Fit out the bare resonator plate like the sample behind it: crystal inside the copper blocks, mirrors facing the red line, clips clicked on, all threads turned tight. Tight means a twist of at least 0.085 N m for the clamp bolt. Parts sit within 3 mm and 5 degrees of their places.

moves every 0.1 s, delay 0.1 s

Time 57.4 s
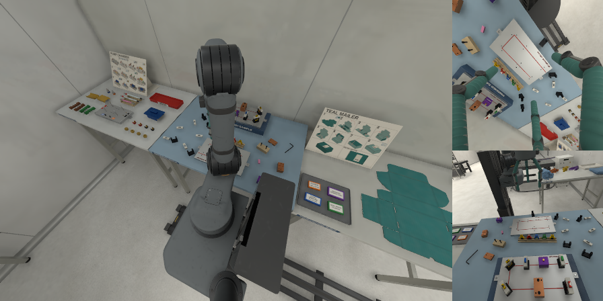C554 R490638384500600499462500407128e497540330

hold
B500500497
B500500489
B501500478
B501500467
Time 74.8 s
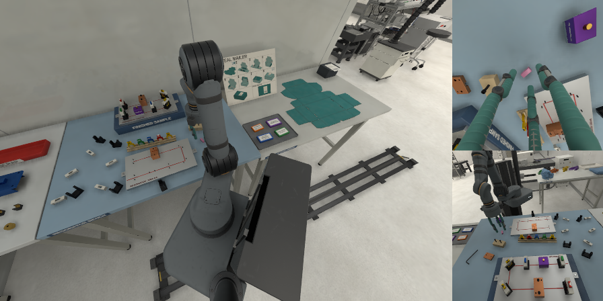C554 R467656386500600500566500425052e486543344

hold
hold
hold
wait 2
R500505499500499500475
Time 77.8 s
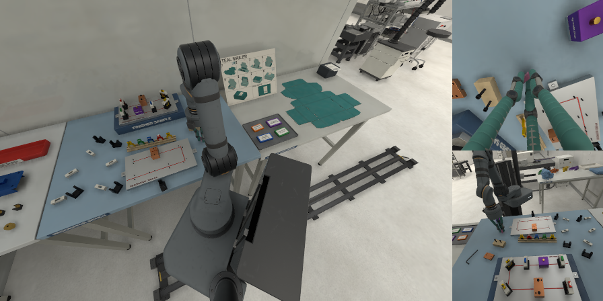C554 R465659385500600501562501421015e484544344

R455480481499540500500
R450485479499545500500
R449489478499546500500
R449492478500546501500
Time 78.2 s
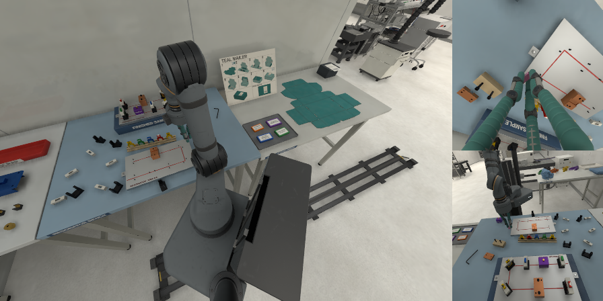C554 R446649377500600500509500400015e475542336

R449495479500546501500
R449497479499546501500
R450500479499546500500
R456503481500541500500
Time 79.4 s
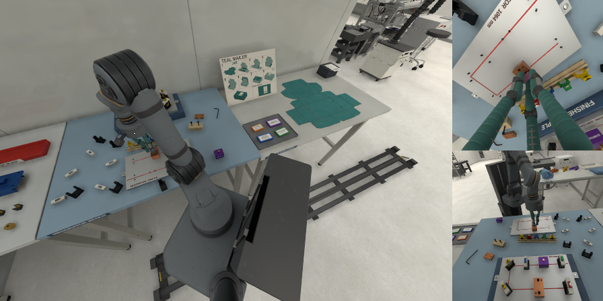C554 R406651360500600500408500461015e447544330

hold
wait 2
R500501500501500501500
R500503499504499503500
R499504499507499504500
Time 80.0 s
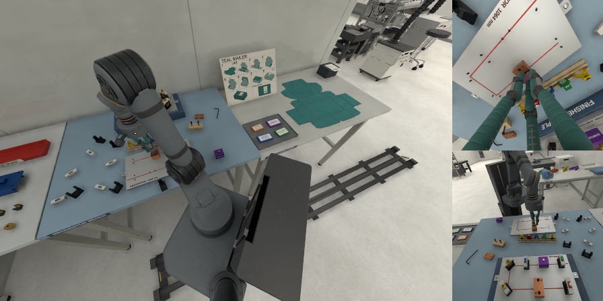C554 R407651360499600501408500461015e448544330

R500504499507500505500
R500503499504500504500
R501502499
hold
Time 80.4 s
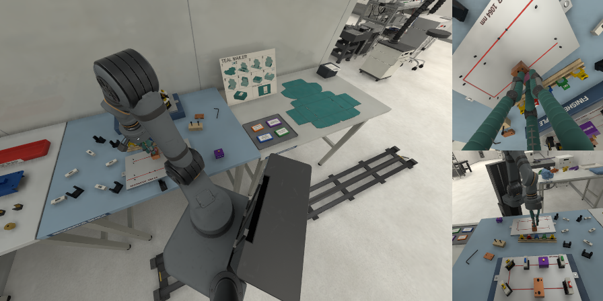C554 R406652360493599510409497460015e451542326

R501501498
R501501499498500500500
R500501500496500500500
R500501501493500499500
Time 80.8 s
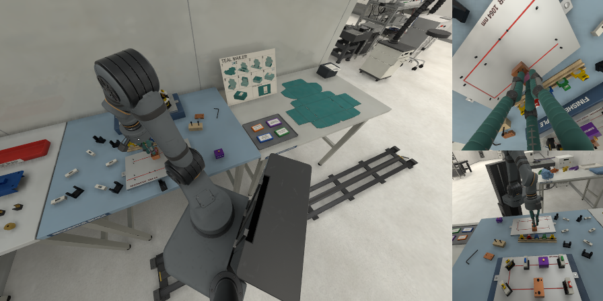C554 R407653359493599508409496460015e451542326

R499501501492500498500
R500501502494500498500
R502501502
R502501501500500499500
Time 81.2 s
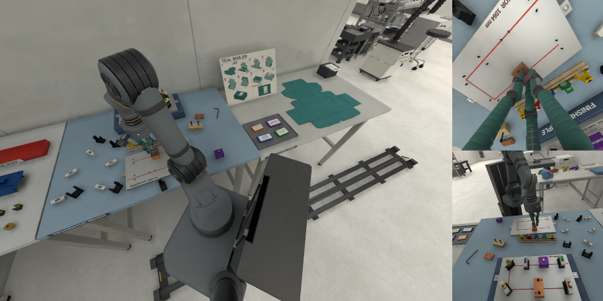C554 R407653360496600498408495460015e449544331

R501501500501500497500
R499501500502500496500
R498501500502500497500
hold
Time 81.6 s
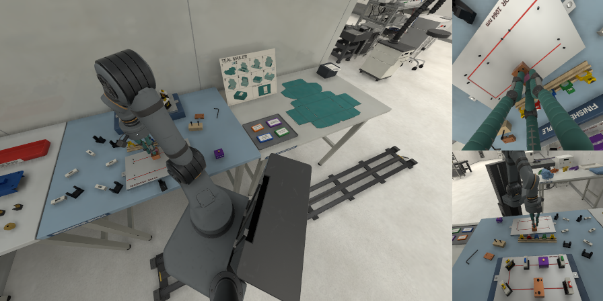C554 R407654360500600499408499460015e447544331

R500501500
R500501500500500500500
hold
hold
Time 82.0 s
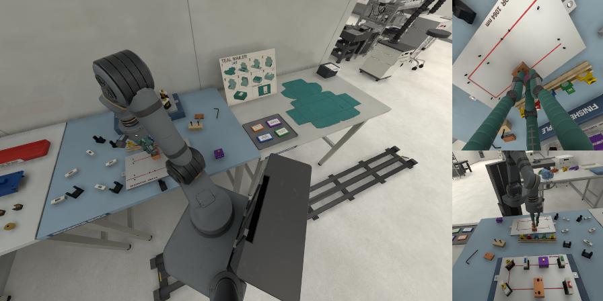C554 R407654360501600500408500460015e446544331

R500501500500500500510
R500501500500500500506
hold
hold
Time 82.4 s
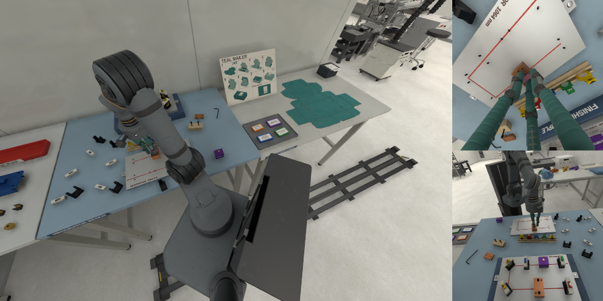C554 R407654360501600500408501460020e446544331

R500499500
R500494500
R500490500
R500490499
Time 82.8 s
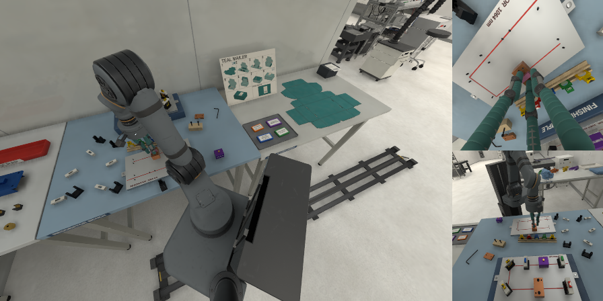C554 R407652360501600500408501460021e446544331

R500494499
hold
hold
R503496506500500500534
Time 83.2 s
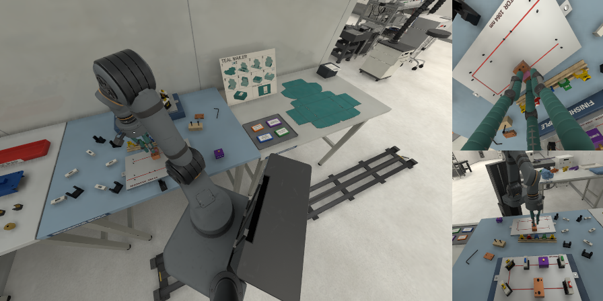C554 R407650360501600500408501460021e447544330

R508492513500501500500
R517491526500504500500
R526491538500506500500
R531492548500506500500
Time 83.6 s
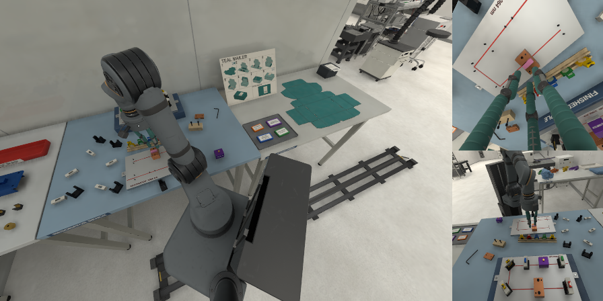C554 R412646368501600500407501464035e450543332

R535494554500507500500
R536496556500507500500
R536498556500507500500
R536500556501507500500
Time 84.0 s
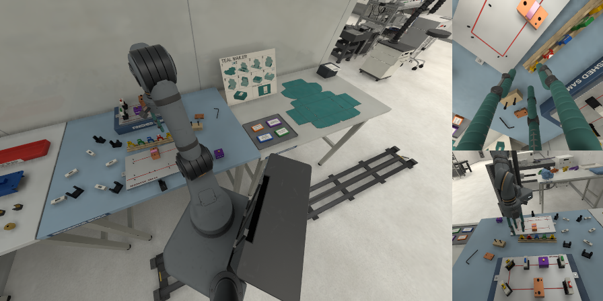C554 R427644392500600499404500473055e457546344

R536501556501508500500
R536502556501508500500
R535505556501507500500
R534509555501507500500
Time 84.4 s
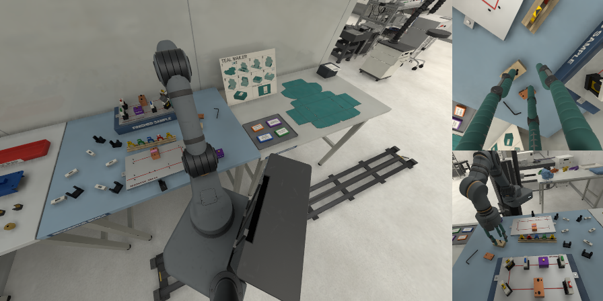C554 R443645417500600498401500485055e463554361

R533513553502507500500
R527518544502505500500
R519521532502504500500
R509517518
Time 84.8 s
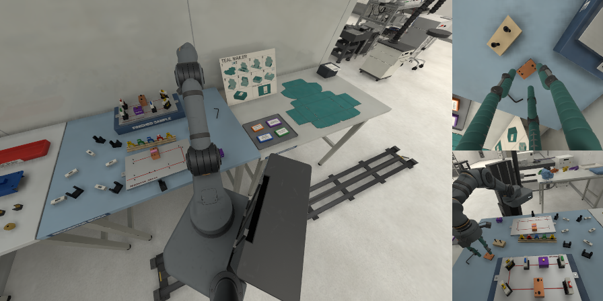C554 R456652437500600498400500494055e469570379

R502510508
R499504502
hold
hold
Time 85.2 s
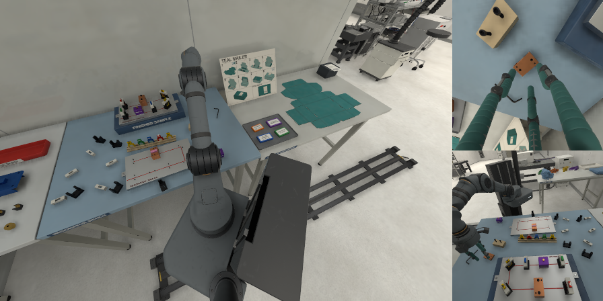C554 R458656441500600500400500495055e470575383

hold
hold
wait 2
R496504496
R493509491
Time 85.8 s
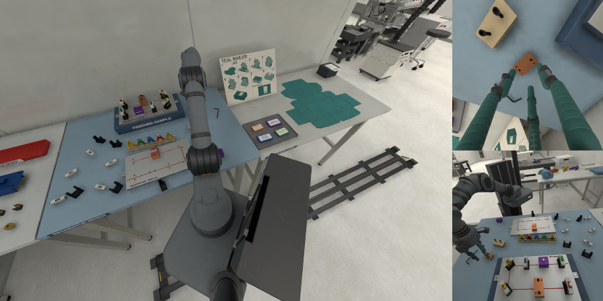C554 R458656441500600500400500495055e470574383

R491514490500501500500
R492518491
R496515495
R500510499
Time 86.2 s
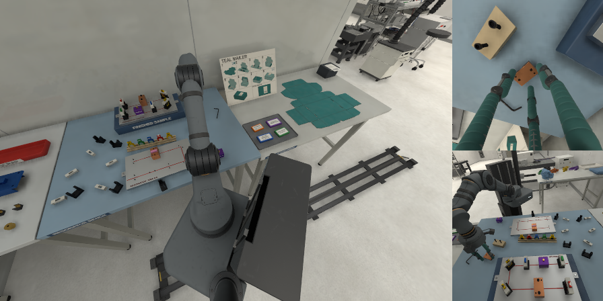C554 R455662437500600500400500496055e468572381

hold
hold
hold
hold
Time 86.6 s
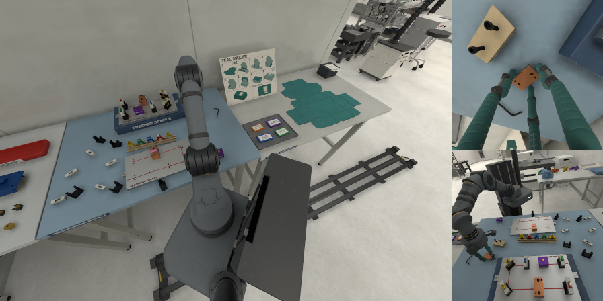C554 R455664436500600500400500496055e468572381

R500500500500500500479
hold
hold
hold
hold
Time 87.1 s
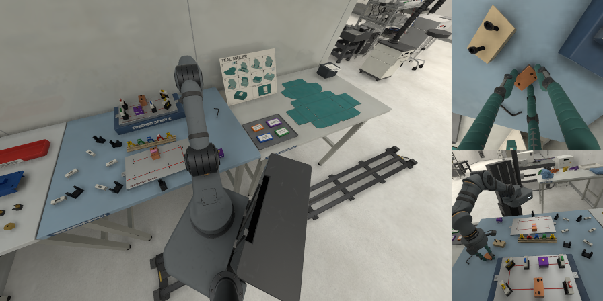C554 R454664436500600500400500496044e468572381

hold
hold
hold
R500497500
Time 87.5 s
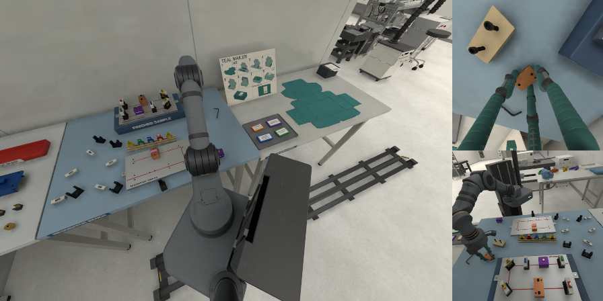C554 R455664436500600500400500496043e468572381

R500490500
R498478497500501500500
R495466492500503500500
R490458483500507499500
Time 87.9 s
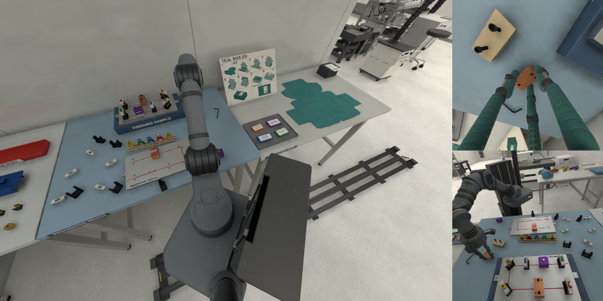C554 R454660436500600500400500497043e468570379

R482457472499513500500
R475464461499518500500
R470474453499521500500e488471462
R467485448499523499500e487474461
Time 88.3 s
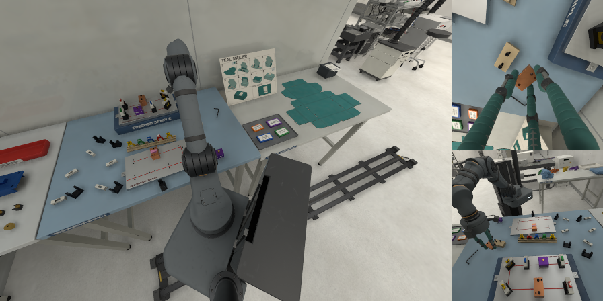C554 R447642425500600501401499515043e464558368

R468493447498525500500e484479461
R467499447498525500500e483483462
R466503447499525500500
R466506447499524500500
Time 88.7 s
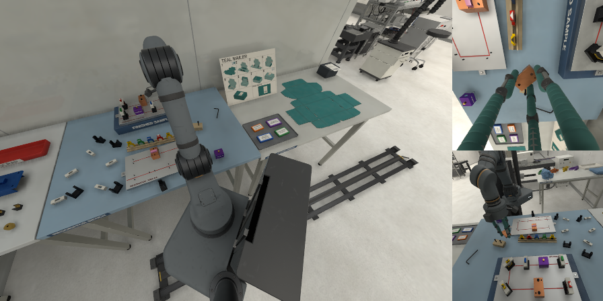C554 R433638402500600500413500550043e458548350

R467509448499524500500
R468512450499524500500
R468514451499523500500
R472514457499520500500
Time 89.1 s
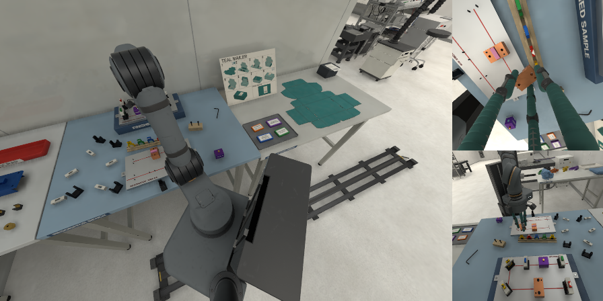C554 R418642379500600500438500578043e451544334

R478513466499516500500
R486510477499511500500
R493507488499506500500
R497504495
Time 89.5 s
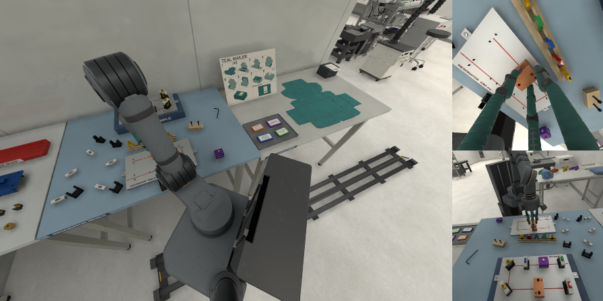C554 R408648364500600500459500591043e444543326

R499501498500501500500
hold
hold
hold
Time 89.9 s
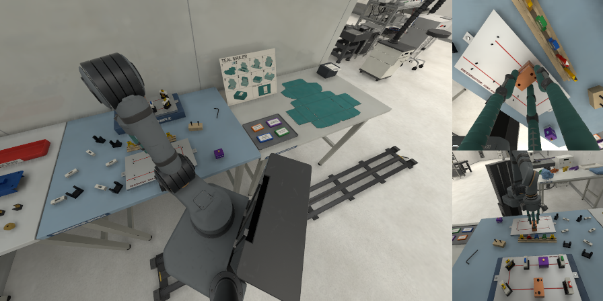C554 R407649362500600500461500592043e443543326

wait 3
R500500500
R501501500
R501502500
R501504500
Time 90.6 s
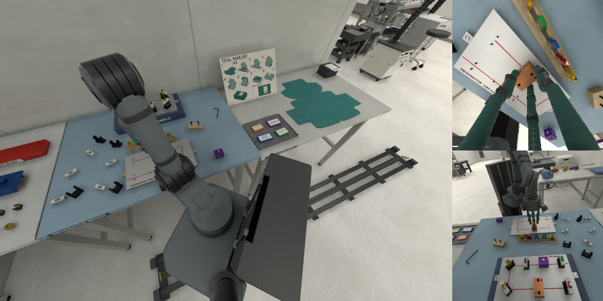C554 R408649362500600500461500592043e443543326

R501504500
R500504500
R500503500
R500503500
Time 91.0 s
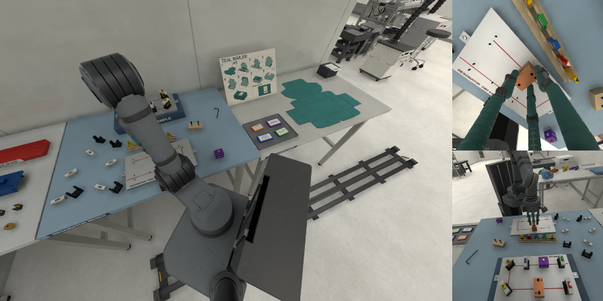C554 R408651362500600500461500592043e442544327

R500505500
R500500500
hold
R500500500
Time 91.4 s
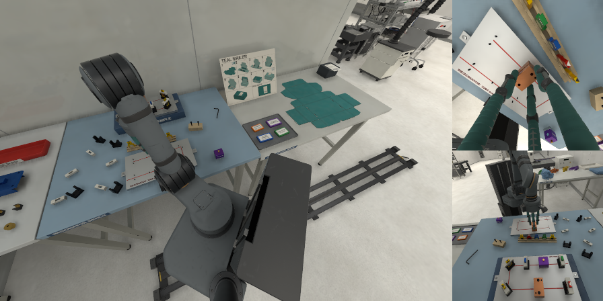C554 R408651362500600500461500592043e442544327

hold
hold
hold
hold
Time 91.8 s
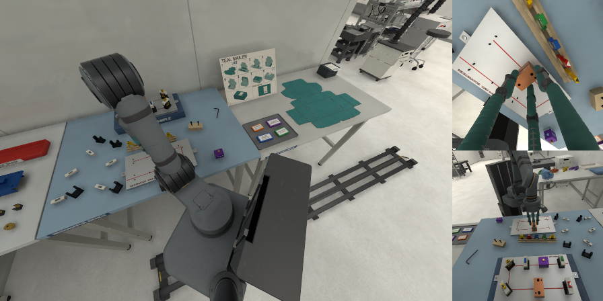C554 R408651362500600500461500592043e442544327

hold
hold
hold
hold
R501500499
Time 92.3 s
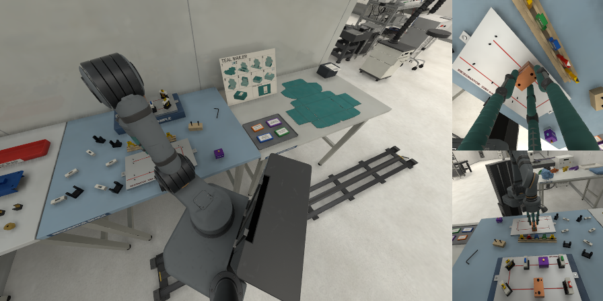C554 R408651362501600500461500592043e442544327

R501500498
R501500498500500501500
hold
R500500501
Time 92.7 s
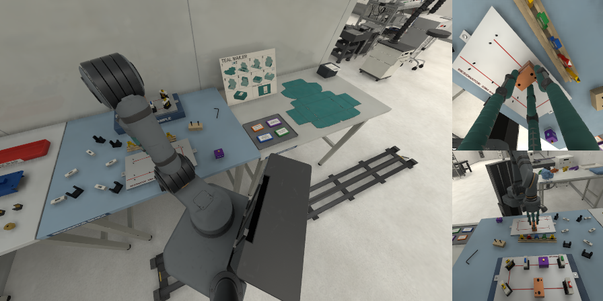C554 R408651362500600500461500592043e443544326

hold
R499500502
R499500502
R499501501
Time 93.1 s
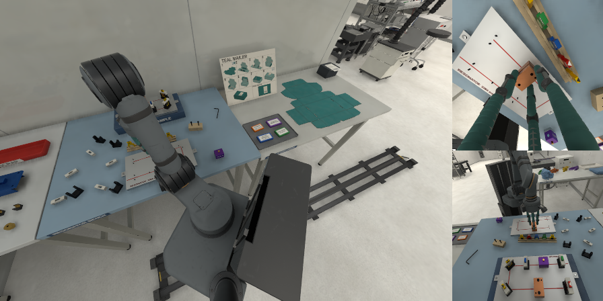C554 R408652362500600500461500592043e442544327

hold
R500501500
hold
R500500500
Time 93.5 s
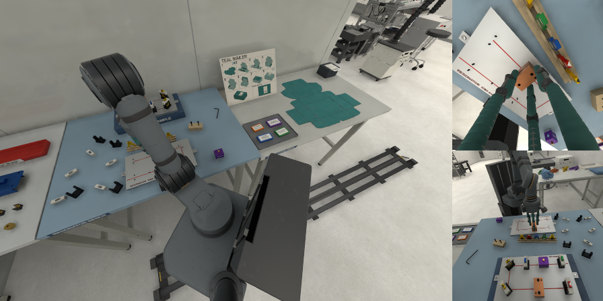C554 R408652362500600500461500592043e442544327

hold
hold
R500500499
R500502499
R500503500
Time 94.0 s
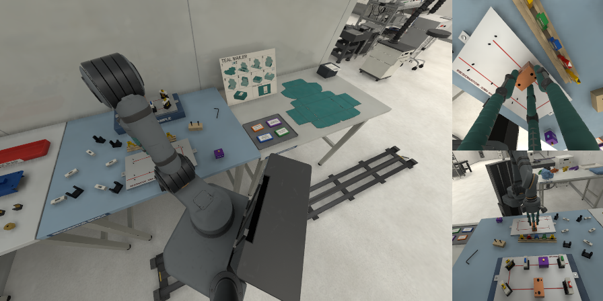C554 R408652362500600500461500592043e442544327

hold
hold
R500499500
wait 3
R500500500500500500512
hold
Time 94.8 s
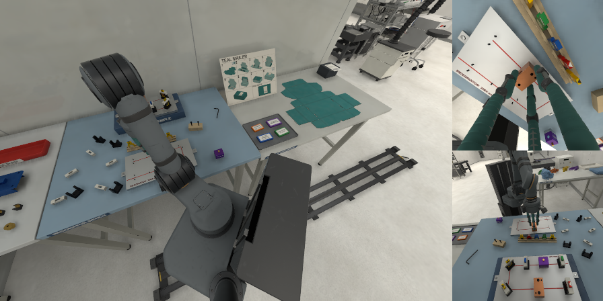C554 R408653362500600500461500592043e442544327

hold
hold
R500498500
R500492500
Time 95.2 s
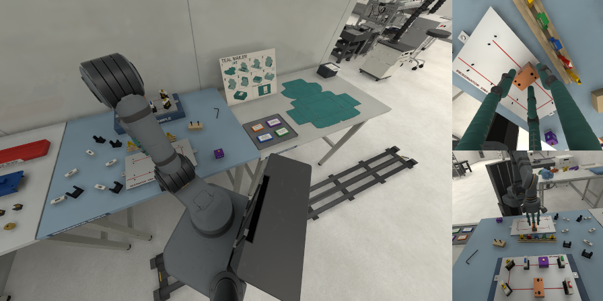C554 R408653362500600500461500592055e442544327

R504487499500498500500
R512484499500493500500
R525484499500487500500
R542486499500478499500
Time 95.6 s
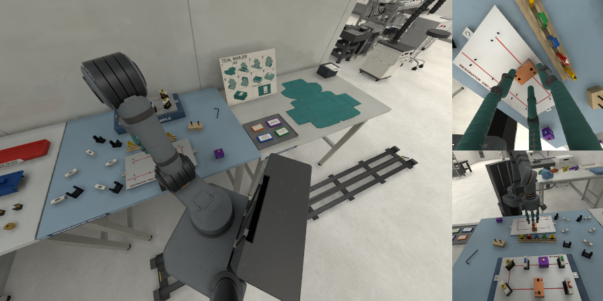C554 R410648362500600500457500590055e446543325

R555490498500472499500
R561492498500468499500
R563494498499467499500
R564497498499466499500
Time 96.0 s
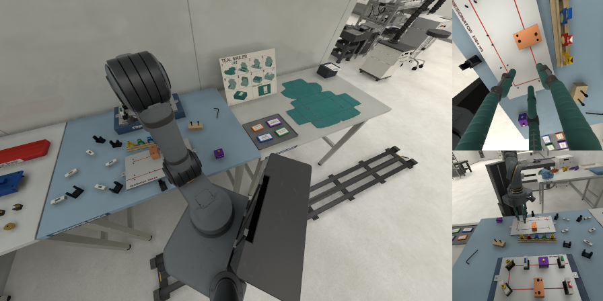C554 R432642362500600501425499566055e463540318

R565499498500466499500
R565500497500466499500
R564501497499466498500
R563503498499467498500e535502494
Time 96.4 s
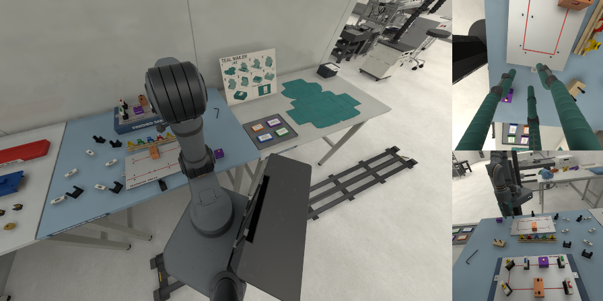C554 R461641361499600501402499519055e481540310

R558505498500470498500e534501497
R547507498500476499500e526500500
R532508498499483499500
R517508500499490499500
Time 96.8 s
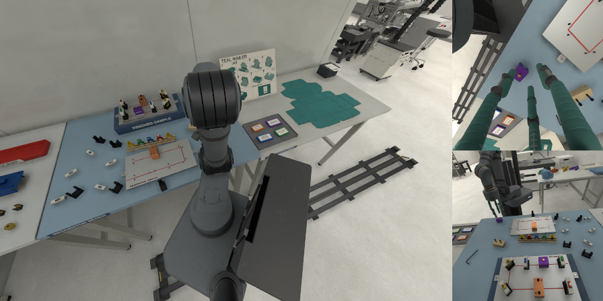C554 R485643360499600501403499474055e495541308

R507506501500496499500
hold
hold
hold
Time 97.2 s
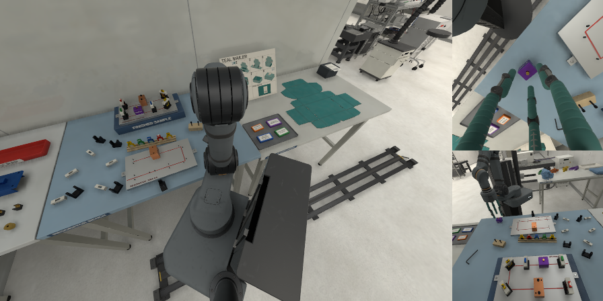C554 R490646360499600500406500465055e497541309

R500500500
hold
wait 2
R501506502e516498509
R502512503e523497518
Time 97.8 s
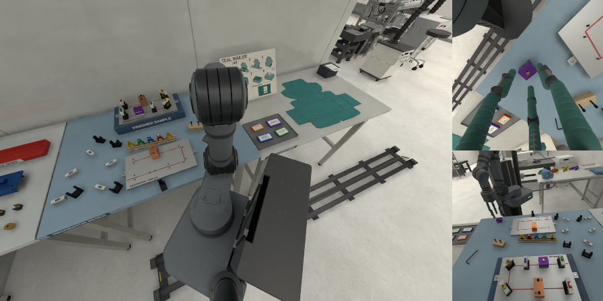C554 R490646360500600500406500466055e497541309

R503517503500500500500e521497522
R500522501e517499525
R499524500e510501525
R500519500e505502518
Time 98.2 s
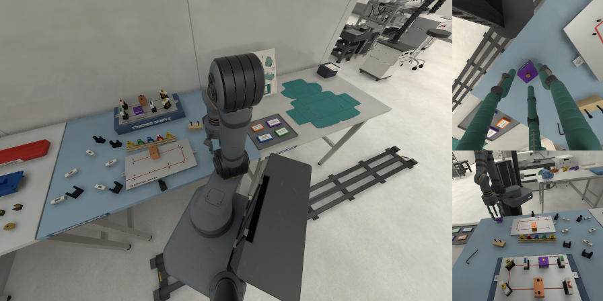C554 R491653361501600500406501465055e506540319

R500512500e502502511
R500506499e501501504
Re501500501
hold
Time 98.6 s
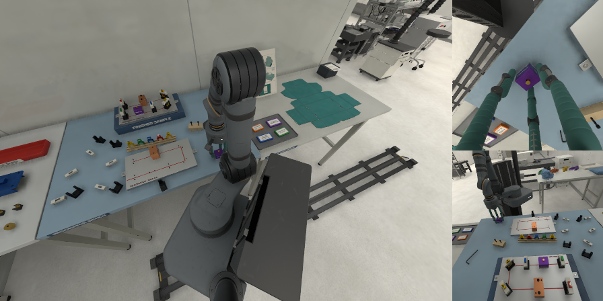C554 R491660361501600500406501466055e506540325

hold
R500500500500500500479
hold
hold
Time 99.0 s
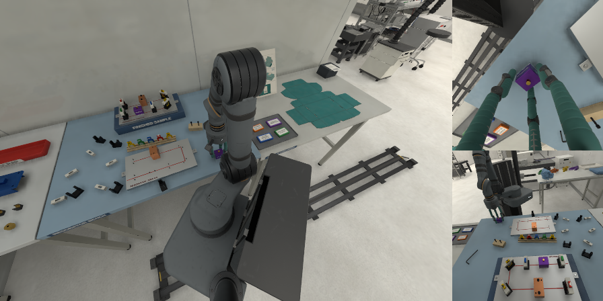C554 R491660361500600500406501466052e507540325

hold
hold
hold
hold
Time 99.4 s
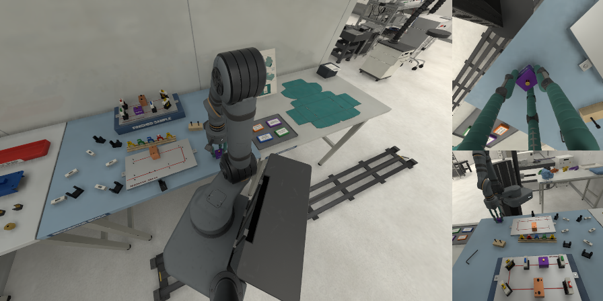C554 R491660361500600500406501466043e507540325

hold
R500499500
R498495500
R495489499
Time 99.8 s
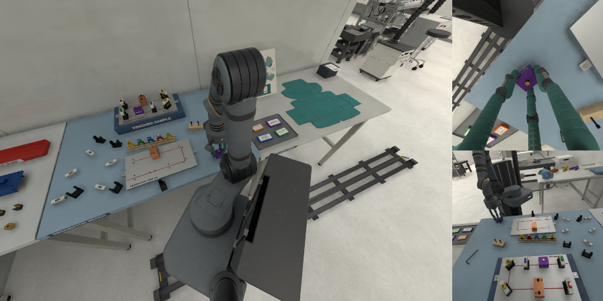C554 R491659361501600500406501466043e507540325

R484486495
R470484490
R456486486499499500500e495500497
R446489484e490501506
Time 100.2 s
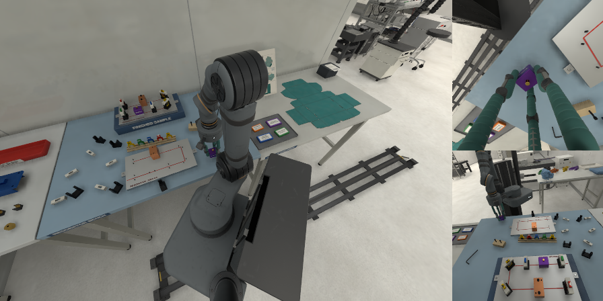C554 R481653358501600501406501466042e506540320

R444493482499499501500e481501510
R442495481499499502500e475501510
R441496481499498502500
R441498482
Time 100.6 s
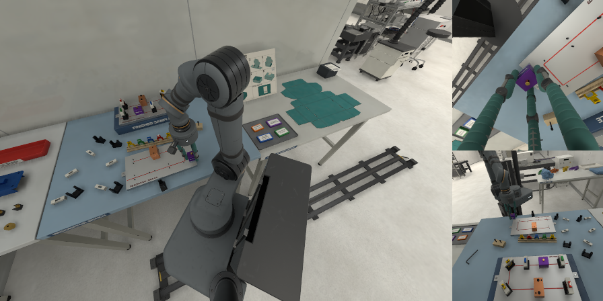C554 R456650350501600501407501464042e498540324

R442499482499499501500
R442500482
R443501482500499501500
R445502483500499501500
